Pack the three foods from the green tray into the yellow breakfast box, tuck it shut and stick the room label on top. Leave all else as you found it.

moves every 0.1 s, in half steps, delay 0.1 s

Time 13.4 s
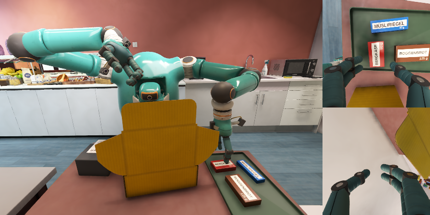C518 R480504336536540416558561554023t500478645i512518646m488518646e383486386 L557586367510600502507501400062t500540645i512461647m488461647e602522420

Rt500495503i500506502m500506502
hold
Rt500496501i500505501m500505501
L500500500t500501500i500498500m500498500
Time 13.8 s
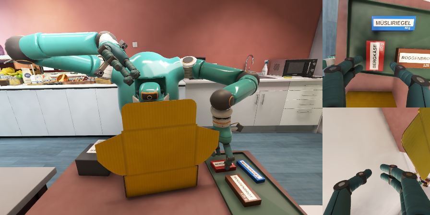C518 R479504335541534416554565553021t500480645i512518646m488518646e380488388 L557590367511599502514500401062t500540645i512461647m488461647e601525419

L502504500
L504508502i500499500m500499500
L506510502
L506510502500498500500
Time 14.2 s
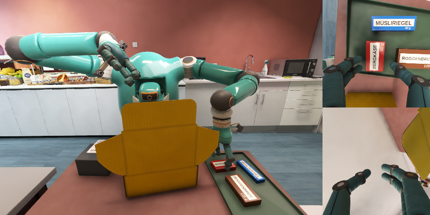C518 R479504335541535416554565553024t500479645i512520647m488520647e380488388 L557591367510599502514500401064t500541645i512460647m488460647e601525420

L506510502
L506510502
L504510500
L502510500
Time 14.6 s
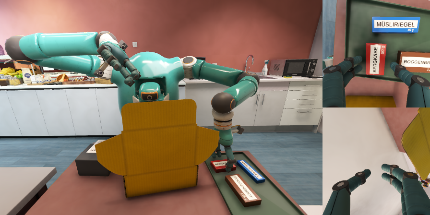C518 R479504335541535416554565553024t500479645i512520647m488520647e380488388 L558593367510599502515500401064t500541645i512460647m488460647e602526421

L500512500
L498512500
L498512500
L500512502
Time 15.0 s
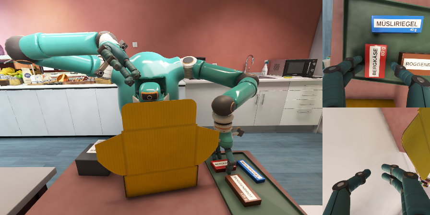C518 R479504335541535416554565553024t500479645i512520647m488520647e380488388 L559596367510599502515500401064t500541645i512460647m488460647e601527421

L500512502
L500510500
L500500500
hold
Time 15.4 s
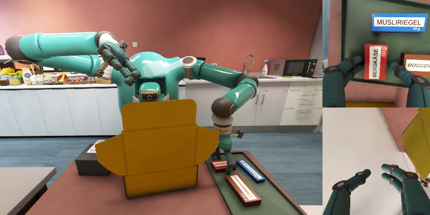C518 R479504335541535416554565553024t500479645i512520647m488520647e380488388 L559597367510599502515500401064t500541645i512460647m488460646e601528421

hold
hold
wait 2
L498498500t500496500i500504500m500504500
L498496500t500495500i500505500m500505500
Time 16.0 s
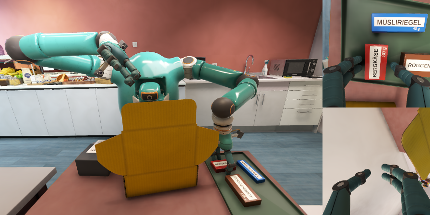C518 R479504335541535416554565553024t500479645i512520647m488520647e380488388 L559597367510599502515500401064t500541645i512460647m488460647e601528421

Lt500495500i500505500m500505500
L500498500t500495500i500505500m500505500
L500498500500498500500t500495500i500505500m500505500
Lt500495500i500505500m500505500
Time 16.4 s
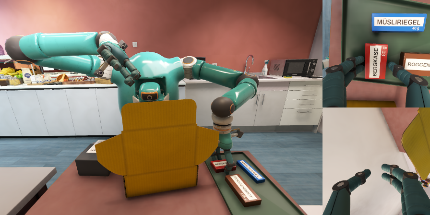C518 R479504335541535416554565553024t500479645i512520647m488520647e380488388 L558597367510599502515500401053t500535646i512465647m488465647e601528421

Lt500495500i500506500m500505500
Lt500495500i500506500m500506500
Lt500498499i500502499m500502499
Lt500494499i500504499m500504499
R500500500498498500500 L500496500500502500500t500490497i500507498m500507498
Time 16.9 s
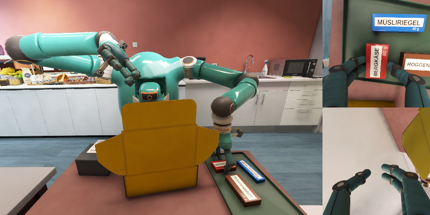C518 R479504335541535416554565553024t500479645i512520647m488520647e380488388 L558596367510599502516500401045t500532646i512470647m488470647e601528421

R496498500488490504500 L496474502500508500500t500489497
R492496500478482506500 L490450502500516500500t500489497i500508498m500508498
R490496500474476508500 L478442504500526500500i500509498
R490498498472476510500 L468446508500534500500t500490498
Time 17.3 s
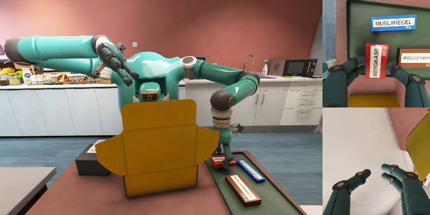C518 R478503335548527416547572550024t500479645i512520647m488520647e376489390 L557589368510599501507500400043t500530645i512470647m488470647e602525420

R492498500472476510500 L460452510500536500500
R494498500474476512500 L456456508500536500500
R492500500474476512500 L452458506500536500500
R492502498474474512500 L450462504500536500500
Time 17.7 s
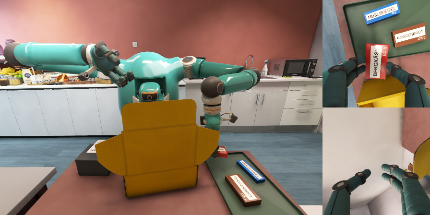C518 R477502335561515422532585541024t500479645i512520647m488520647e369492396 L548579369510599498480500402043t500531645i512470647m488470646e600520417

R492502498476474512500 L448466502500536500500
R492502498476474512500 L446470500500536500500
R492504498476474514500 L442478500500536500500
R490504498476474514500 L438486498500536500500
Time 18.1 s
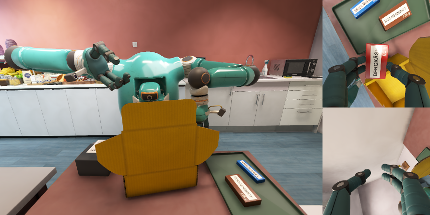C518 R475503335574507433517594529024t500479645i512520647m488520647e363494401 L536572369509599495454500411043t500531645i512470647m488470646e595518412

R488506498476474514500 L436492498500536500500
R486508498476474514500 L436496496500536500500
R486508500478474514500 L436500496500536500500
R486510500478474514500 L434502496500536500500
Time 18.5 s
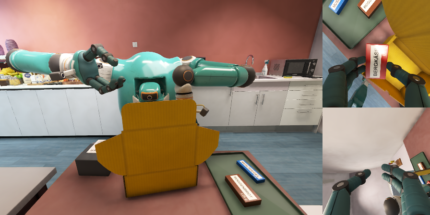C518 R473504335585505447502599513024t500479645i512520647m488520647e360496405 L522570368508599493431500427043t500531645i512470647m488470646e586517405

R484510502478474514500 L434504496500536500500
R484512502478474514500 L434506496498536502500
R484512502478474516500 L434506494498536502500
R486512502478472516500 L434508494500536500500
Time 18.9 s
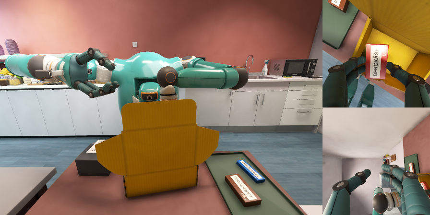C518 R469506335593508463490599495024t500479645i512520647m488520647e358501406 L508572367505599491414499448043t500531645i512470647m488470646e575518399

R486514504480472516500 L434508494500536500500
R488516504480474516500 L434508492500536500500
R490514504480474516500 L440506490498534500500
R490514502482474516500 L448506490498530500500
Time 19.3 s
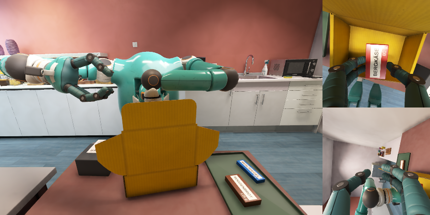C518 R467510337597515480480595476024t500479645i512520647m488520647e359503404 L493573365503599490404500474043t500531645i512470647m488470646e563519394

R494510502488484510500 L470504494
L490502498500506502500
hold
R502500500
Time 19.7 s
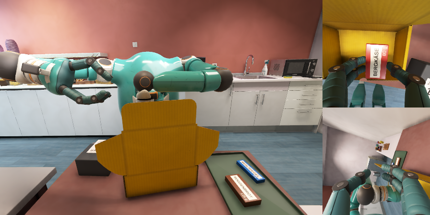C518 R466511337597520488478592467024t500479645i512520647m488520647e361504402 L488574364501599489401499485043t500531645i512470647m488470646e557519393

R500502500500498502500 L500506500
R496508500492488508500 L496536496
R494516500484480516500 L494570496
R496520500482476520500 L496586498
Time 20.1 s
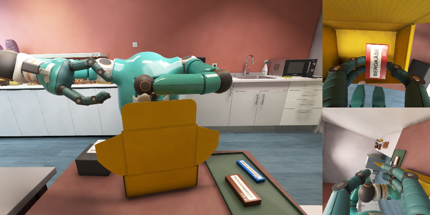C518 R465513337597523493476589462024t500479645i512520647m488520647e362504401 L487579364501599489401499484043t500531645i512470647m488470646e557520393

R496520500482474520500 L498582498
R496522500482474522500 L500562500
R496522500482474522500 L500540500t500492498i500506499m500506499
R498520498484474522500 L500518500t500497500i500502500m500502500
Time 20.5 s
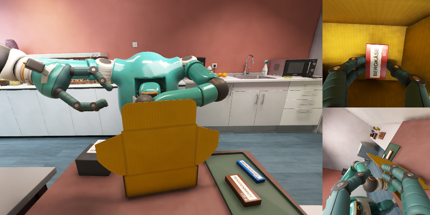C518 R464518338592538507471579445024t500479645i512520647m488520647e367504395 L487595363501599490401499484043t500531645i512470647m488470646e556529394

R500522498486476522500 Lt500501500i500499500m500499500
R500514500490486514500 L500500500t500502500i500498500m500498500
R500504500 Lt500503500i500497500m500497500
Lt500504500i500496500m500496500
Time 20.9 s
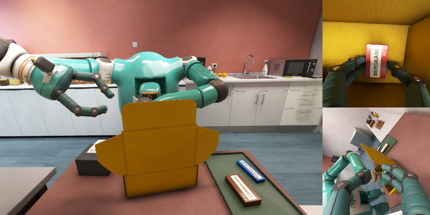C518 R464522338585550515470570435024t500479645i512520647m488520647e372502390 L487597363501599489401499484048t500533646i512468647m488468647e555531395

Lt500504500i500496500m500496500
Lt500503500
Li500498500
Lt500501500
R500502500500498502500 L500494500t500504500i500496500m500496500
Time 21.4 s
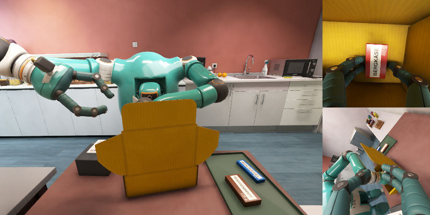C518 R464522338585550515470570435024t500479645i512520647m488520647e372502390 L487597363501599489401499484056t500537646i512464647m488464647e555531395

R500508498494488510500 L502470500t500505500i500495500m500495500
R500516498486480518500 L506442502500500498500
R500518498484476522500e532482478 L522430504496500498500
R500520498484474524500e536480476 L540434510494502498500
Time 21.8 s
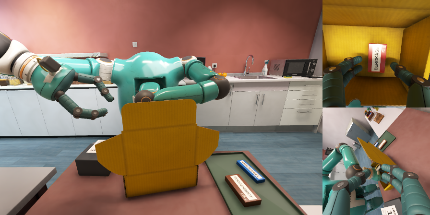C518 R464524337578559520471563428024t500479645i512520647m488520647e375502388 L488588364502599489401500485064t500541646i512460647m488460647e556527394

R500518496484474524500 L564440512494502498500
R500518496484474524500 L582446512496502500500
R500514496486476524500 L594454508496502500500
R502516496486476524500 L598464508496502498500
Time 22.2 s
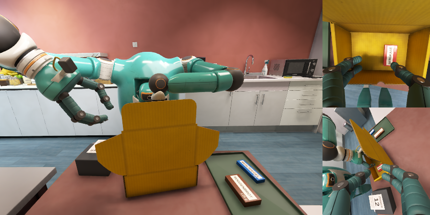C518 R463529337562574525477548416024t500479645i512520647m488520647e383498383 L503575366502599484401499486065t500542646i512459647m488460647e570519396

R502516496484474524500 L602478504496502498500
R502516496484474524500 L604490499496502498500
R502514494486476524500 L604502493
R502514494486476526500 L602508484498502500500
